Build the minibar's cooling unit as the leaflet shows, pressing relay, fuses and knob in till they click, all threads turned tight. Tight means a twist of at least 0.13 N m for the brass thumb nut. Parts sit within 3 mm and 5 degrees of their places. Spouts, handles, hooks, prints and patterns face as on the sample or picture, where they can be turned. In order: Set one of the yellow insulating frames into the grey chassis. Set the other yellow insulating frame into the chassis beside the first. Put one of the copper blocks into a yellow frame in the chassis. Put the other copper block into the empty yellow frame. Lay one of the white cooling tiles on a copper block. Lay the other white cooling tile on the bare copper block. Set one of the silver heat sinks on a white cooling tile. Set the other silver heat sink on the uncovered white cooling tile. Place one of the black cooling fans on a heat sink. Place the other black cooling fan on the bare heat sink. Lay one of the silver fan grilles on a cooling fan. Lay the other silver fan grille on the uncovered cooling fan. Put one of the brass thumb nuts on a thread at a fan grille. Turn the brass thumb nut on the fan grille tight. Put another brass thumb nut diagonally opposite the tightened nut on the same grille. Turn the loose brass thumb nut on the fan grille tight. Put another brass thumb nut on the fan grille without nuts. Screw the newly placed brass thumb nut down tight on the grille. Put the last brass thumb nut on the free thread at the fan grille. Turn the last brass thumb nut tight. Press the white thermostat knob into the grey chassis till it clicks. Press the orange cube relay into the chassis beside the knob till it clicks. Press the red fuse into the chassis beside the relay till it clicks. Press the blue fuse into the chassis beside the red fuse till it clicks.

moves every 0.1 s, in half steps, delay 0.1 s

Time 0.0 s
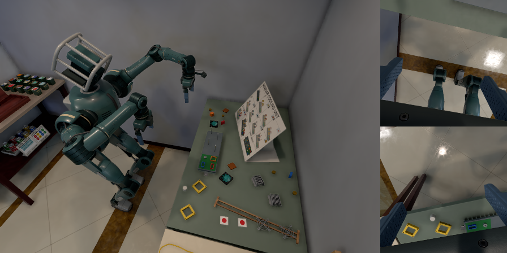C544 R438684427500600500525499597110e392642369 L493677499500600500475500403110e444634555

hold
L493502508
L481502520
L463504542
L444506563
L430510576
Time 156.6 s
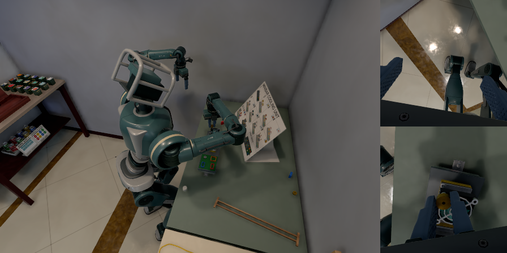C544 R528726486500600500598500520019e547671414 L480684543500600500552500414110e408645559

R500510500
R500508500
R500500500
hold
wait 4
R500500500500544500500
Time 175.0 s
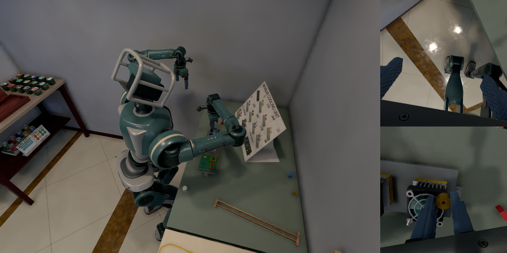C544 R528728485500600500500500600020e547673413 L480684543500600500552500414110e408645559

R500500500499614498500
R500500500499614498500e500494500
R500500500499614498500 Le501506502
R500500500499614498500
R500500500499616498500
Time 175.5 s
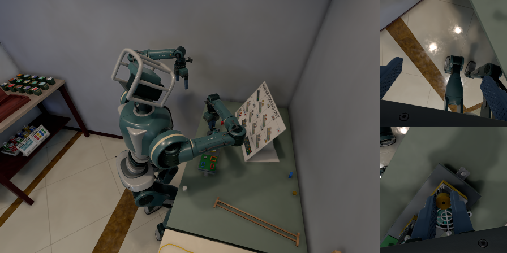C544 R528728485500600500586501551020e547673413 L480685543500600500552500414110e408645559

R500500500501614497500e499492503
R500500500501614497500
R500500500501614497500
R500500500501614497500
R500500500499614498500
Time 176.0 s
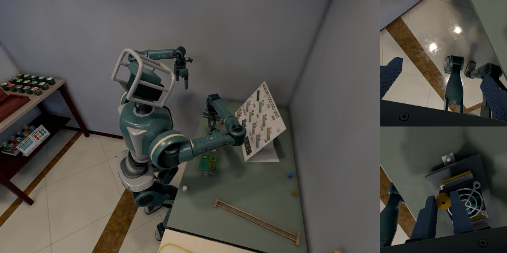C544 R528728485499600500587501451020e547672413 L480684543500600500552500414110e408645559

R500500500499616498500
R500500500499616498500
R500500500499614498500e498490505
R500500500499614498500
R500500500499614498500
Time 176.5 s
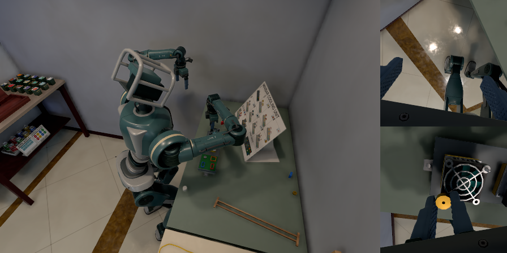C544 R527728486499600500502500400020e547672413 L480684543500600500552500414110e408645560

R500500500499614498500
R500500500499614498500
R500500500499600498510
R500500500500522500508
R500500500500438500500
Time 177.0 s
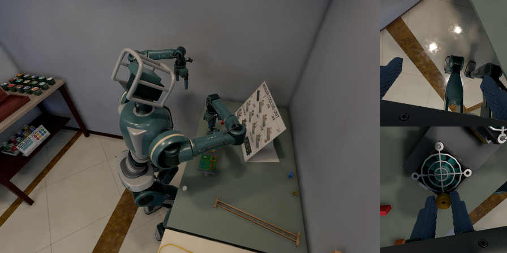C544 R527728486500600500421500439025e547671413 L480684543500600500552500414110e408645560

R500500500498394501500
R500500500498386501500
R500500500501386502500
R500500500501386502500
R500500500500386500500
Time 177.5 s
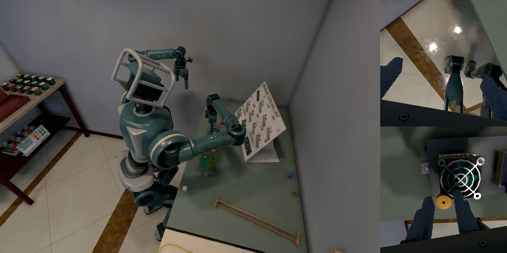C544 R527728485499600500503500400028e547672413 L480684543500600500552500414110e408645560

R500500500500384500500
R500500500500384500500
R500500500500386500500
R500500500500386500500
R500500500501386502500
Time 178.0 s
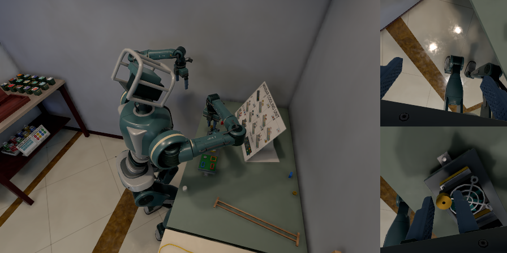C544 R527728486500600500588500453028e547672414 L480684543500600500552500414110e408645560

R500500500499386503500
R500500500498386501500
R500500500500386500500
R500500500500384500500
R500500500501384502500
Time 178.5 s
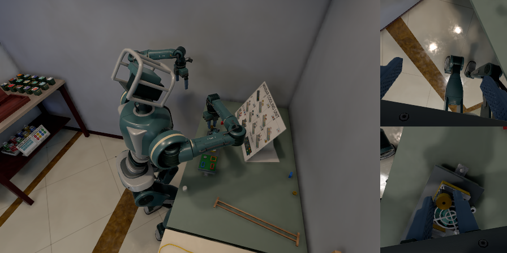C544 R528728486500600500585500552028e547673414 L480684543500600500552500414110e408645560

R500500500501386502500
R500500500500386500500
R500502500500386500500
R500502500498386501500
R500500500498386501500
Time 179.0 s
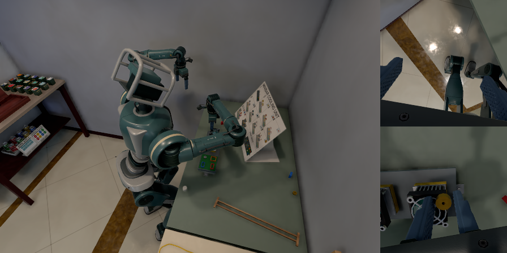C544 R527728486500600500498500600028e547673413 L480684543500600500552500414110e408645560

R500498500500386500500
R500500500500386500500
R500500500500386500500
R500500500498386501500
R500500500498386501500
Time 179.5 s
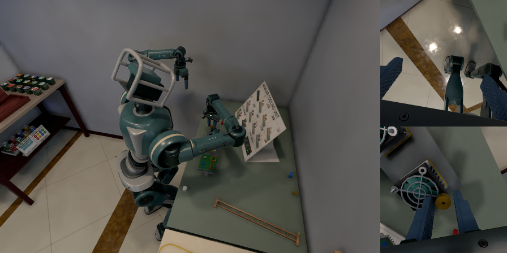C544 R527728486500600500412500548028e547674413 L480684543500600500552500414110e408645560

R500500500500394500500
R500500500501432502500
R500500500500472500500
hold
R500500500500500500500
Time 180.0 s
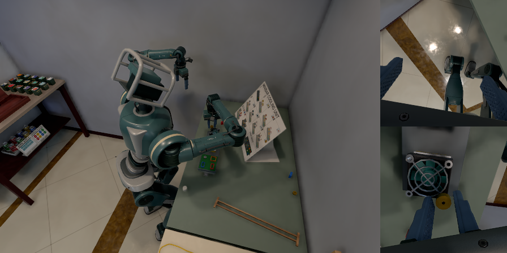C544 R527728486500600500401500488028e547674413 L480684543500600500552500414110e408645560

R500500500500510500472
R500500500500548500500
R500500500500588500500
R500500500500610500500
R500500500500614500500
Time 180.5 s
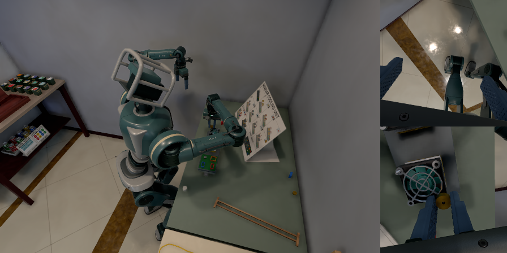C544 R528728486500600500405500531020e547674413 L480684543500600500552500414110e408645560

R500500500500614500500e502494499
R500500500500614500500
R500500500499616498500
R500500500499616498500
R500500500499614498500
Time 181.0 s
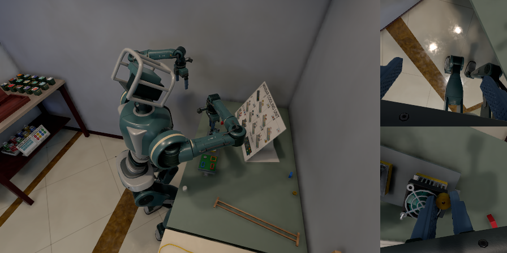C544 R528728486499600500479500598019e547673413 L480684543500600500552500414110e408645560

R500500500499614498500
R500500500499614498500
R500500500499614498500
R500500500499614498500e499492503 Le499500498
R500500500499616498500
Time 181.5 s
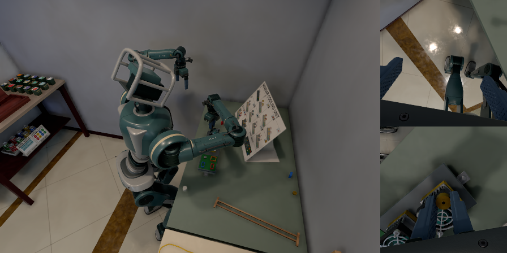C544 R528728485499600500574501568019e547674413 L480684543500600500552500414110e408645560

R500500500499614498500
R500500500499614498500
R500500500499614498500
R500500500499616498500
R500500500499614498500
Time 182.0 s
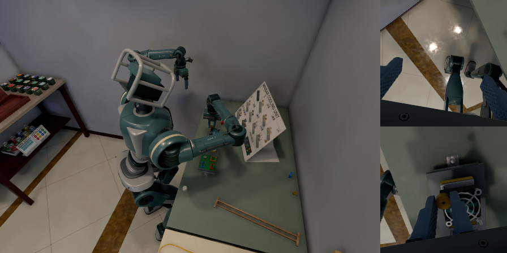C544 R528728485499600500595501470019e547673413 L480684543500600500552500414110e408645559

R500500500499614498500
R500500500499614498500
R500500500499616498500e498490505
R500500500499614498500
R500500500499614498500
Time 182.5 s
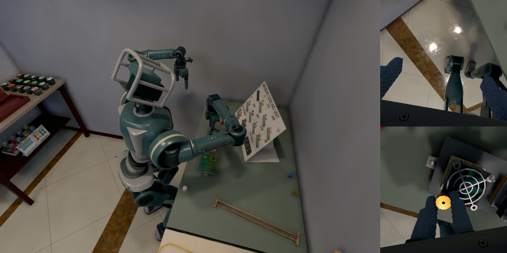C544 R527728486499600501522501402019e547672413 L480684543500600500552500414110e408645559

R500500500497614499500
R500500500497616499500
R500500500497616499500
R500500500497600499510
R500500500499522498509
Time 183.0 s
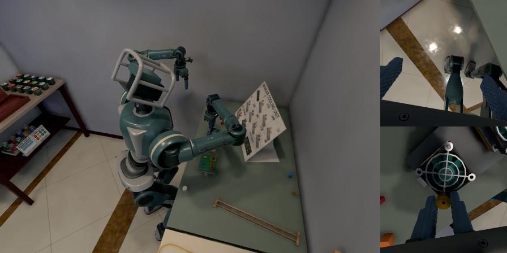C544 R527728486500600500428500431020e547672413 L480684543500600500552500414110e408645559

R500500500500438500500
R500500500498394501500
R502500499498386501500
R500500500500386500500
R500500500501386502500
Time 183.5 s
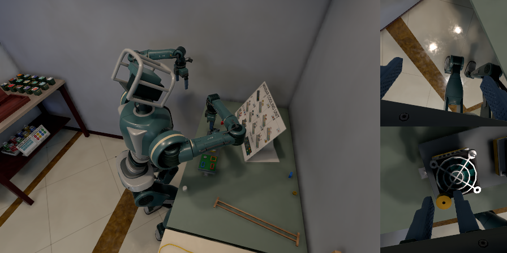C544 R528728486500600500483500402028e547672414 L480684543500600500552500414110e408645559

R500500500501386502500
R500500500500386500500
R500500500500386500500
R500500500500386500500
R500500500500386500500
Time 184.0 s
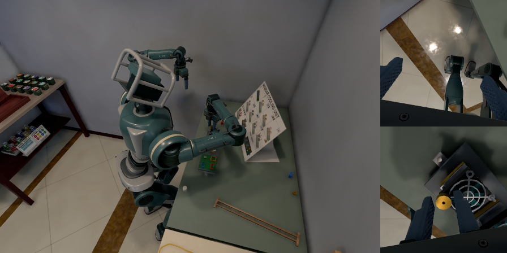C544 R528728486500600500576500435028e547673413 L480684543500600500552500414110e408645559

R500500500500384500500
R500500500498384501500
R500500500498386501500
R498500501501386502500
R500500500501386502500
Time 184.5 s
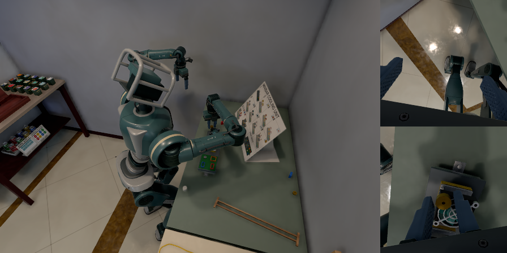C544 R528728486500600500594500533028e547673414 L480684543500600500552500414110e408645559

R500500500500386500500
R500500500500386500500
R499500498498386501500
R500500500498386501500
R500500500500386500500
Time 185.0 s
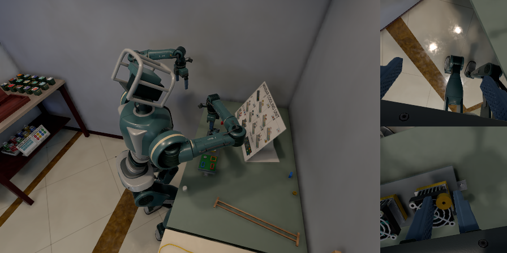C544 R528728485500600500519500598028e547673413 L480684543500600500552500414110e408645559

R500500500500384500500
R500500500500386500500
R500500500498386501500
R500500500498386501500
R500500500499386503500
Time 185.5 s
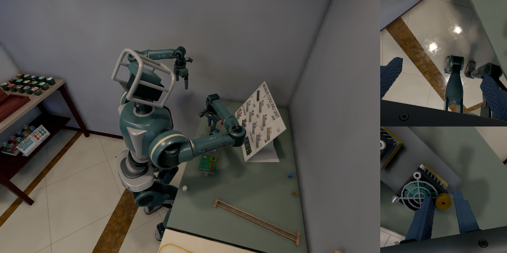C544 R528728485500600500425500566028e547674413 L480684543500600500552500414110e408645559

R500500500501386502500
R500500500500394500500
R500500500500432500500
R500500500500474500500
hold
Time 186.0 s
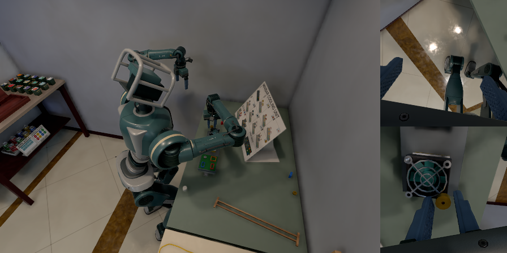C544 R527728485500600500401500490028e547674413 L480684543500600500552500414110e408645559

R500500500500500500500
hold
R500500500500508500472
R500500500500546500500
R500500500500588500500
R500500500500610500500e502494499
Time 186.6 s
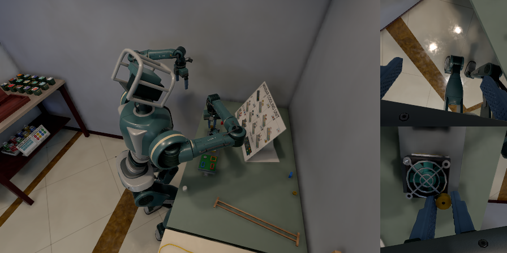C544 R528728485500600500400500503021e547674413 L480684543500600500552500414110e408645559

R500500500500614500500
R500500500499614498500
R500500500499614498500
R500500500499614498500
R500500500499614498500
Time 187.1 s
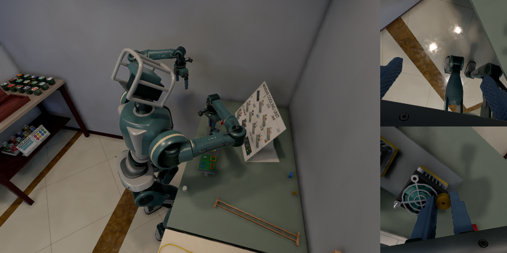C544 R528728485499600500450500586020e547673413 L480684543500600500552500414110e408645559

R500500500499614498500
R500500500499614498500
R500500500499616498500e499492503 Le499500498
R500500500499616498500
R500500500499614498500
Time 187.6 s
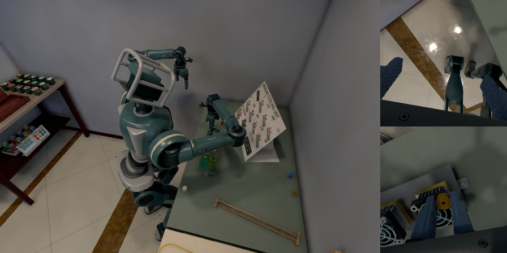C544 R528728486500600500550500587020e547673413 L480685543500600500552500414110e408645559

R500500500499614498500
R500500500499614498500
R500500500499614498500
R500500500501614497500
R500500500501614497500
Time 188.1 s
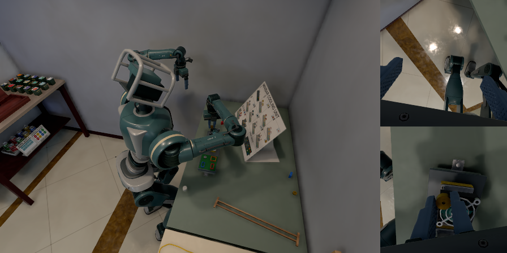C544 R528728486499600500600501501020e547673414 L480684543500600500552500414110e408645559

R500500500499614498500
R500500500499614498500e499492503
R500500500499616498500 Le504506503
R500500500499616498500
R500500500499616498500
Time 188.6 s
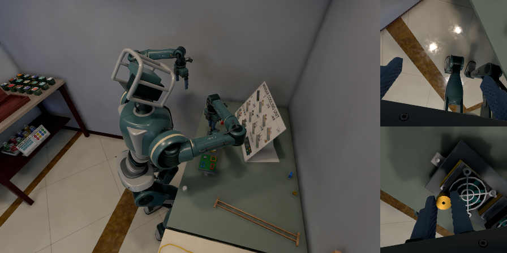C544 R528728486499600500552501414020e547672413 L480684543500600500552500414110e408645559

R500500500499610498500
R500500500499584498500
R500500500499556498500
R500500500500544500500
R500500500500500500500
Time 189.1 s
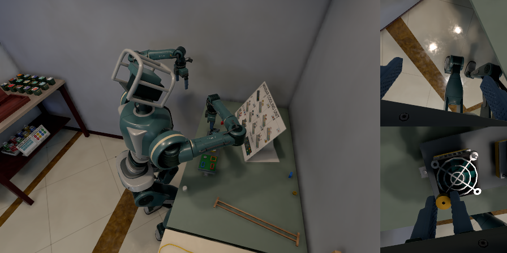C544 R528728486500600500473500404020e547672413 L480684543500600500552500414110e408645560

hold
hold
hold
hold
R500500500500506500500
R500500500500544500500
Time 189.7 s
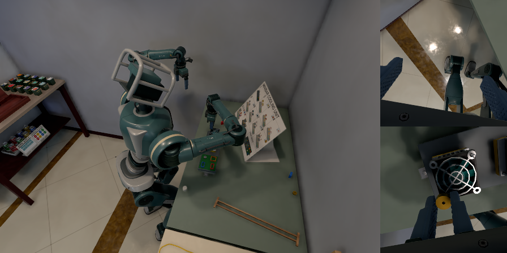C544 R528728486500600500472500404020e547672413 L480684543500600500552500414110e408645560

R500500500500580500500
R500500500500564500500
R500500500500528500500
hold
hold
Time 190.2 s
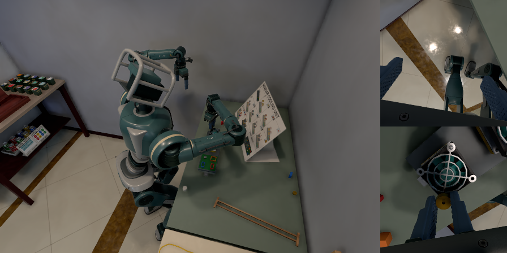C544 R528728485500600500437500422020e547672413 L480684543500600500552500414110e408645560

R500500500500502500511
hold
hold
hold
R500498500
R500484500
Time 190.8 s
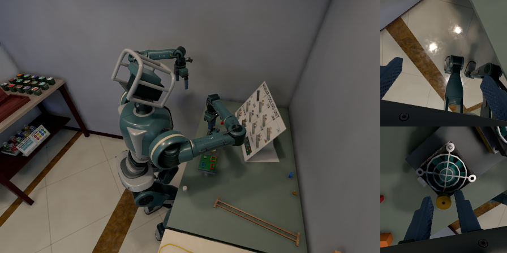C544 R528728485500600500436500423031e547672413 L480684543500600500552500414110e408645560

R503468496500496500506
R513466481499484498500
R525474464498470496500
R531486454497464495500
R530496452497462495500
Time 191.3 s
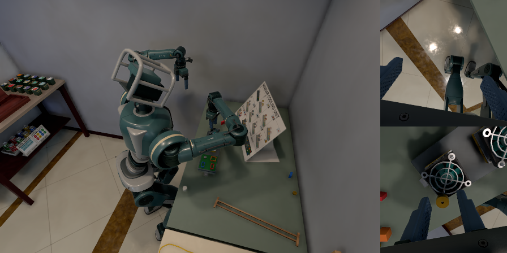C544 R530722482501600500445501416037e548669409 L480684543500600500552500414110e408645560

R530504452496462495500
R531506454496462495500
R531508454496462495500
R531508454496460495500
R530508452494462496500
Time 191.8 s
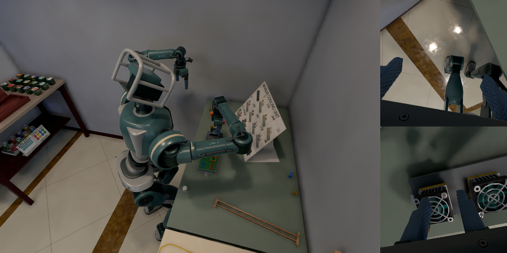C544 R538722469507600498478500403037e551669397 L480684543500600500552500414110e408645560

R530508452494462496500
R533508453494462496500
R531508454494462496500
R530508452494462496500
R530508452494462496500
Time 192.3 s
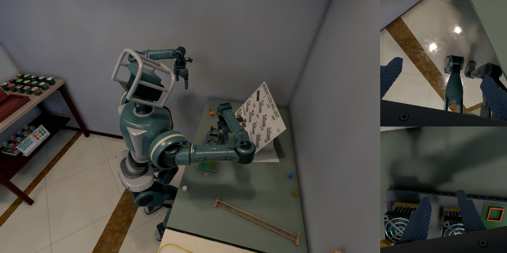C544 R547724457511599496513495401037e551670385 L480684543500600500552500414110e408645560

R531508454492462497500
R532508456492462497500
R533506453492462497500
R533506453492462497500
R535504457492462497500
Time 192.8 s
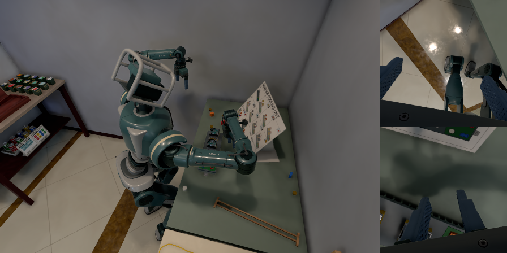C544 R555726444516599495546488412037e549670372 L480684543500600500552500414110e408645560

R537504458490462498500
R537502458490462498500e488492461
R537500458490462498500
R538498459489462496500
R538500459489462496500
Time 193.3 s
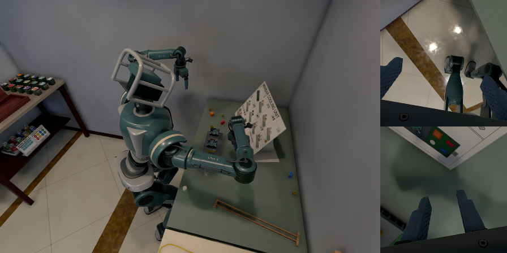C544 R565727433520598493573480434037e546669362 L480684543500600500552500414110e408645560

R539498461490464498500
R542496462490464498500
R544496463488462497500
R544494463488462497500
R543494464488462499500
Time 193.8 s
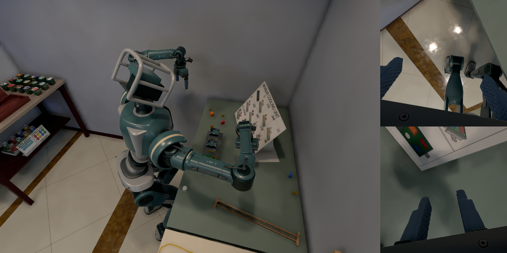C544 R575727422525596491590473465037e543670355 L480684543500600500552500414110e408645560

R543494464488464499500
R545494465486464498500
R545492465486462498500
R545492465487462500500
R544492463487464500500
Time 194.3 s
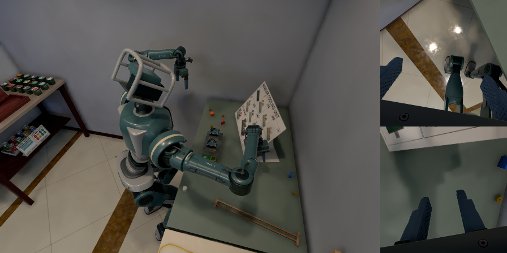C544 R587725413530595490595470500037e541669350 L480684543500600500552500414110e408645560

R545494465486464498500
R543494466486464498500
R543492466484464499500
R545492465484464499500
R545492465484464499500e495490494
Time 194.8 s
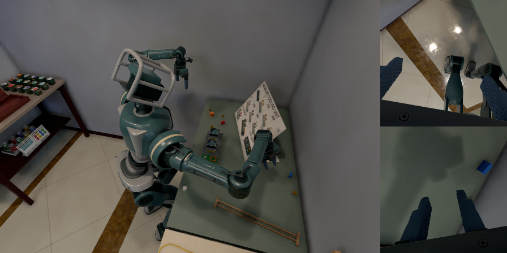C544 R599723403534593488589472535037e539669348 L480684543500600500552500414110e408645560

R545492465485464501500
R543492466485464501500
R543494466482464500500
R544494463482464500500
R545492465482464500500
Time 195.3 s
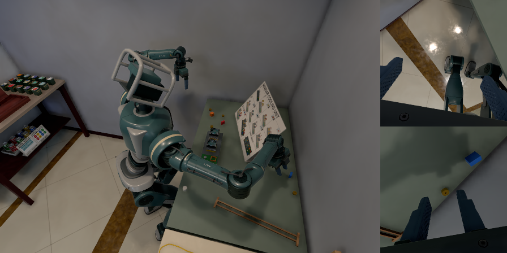C544 R611721394539591487572479566037e539668347 L480684543500600500552500414110e408645560

R543496466482466500500
R543504466482466500500
R543520464482466500500
R543538464482466500500
R535564472485472501500
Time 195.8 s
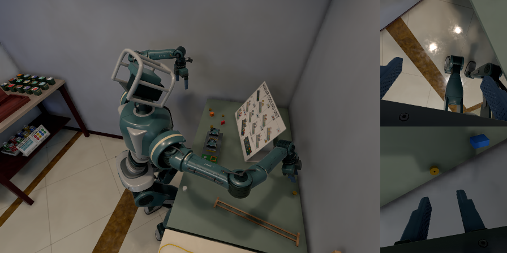C544 R623722385543589485548491587037e539669348 L480684543500600500552500414110e408645560

R527582478487478502500
R514574489
R505550496497496499500
R500524500
R500508500
